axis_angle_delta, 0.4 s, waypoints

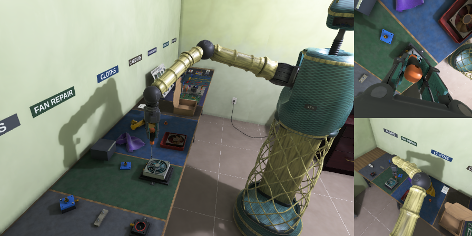R 818 -650 237, 0 1 -100, -79 62 0, 30. Base. Camera 1503 0 858, -71 -51 -48, -61 79 6

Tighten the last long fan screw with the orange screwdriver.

position: -0.2 -0.2 0.0; rotation: 0.00 -0.01 1.00 48.2; gripper: 0.0
base: 0.0 0.0 0.0
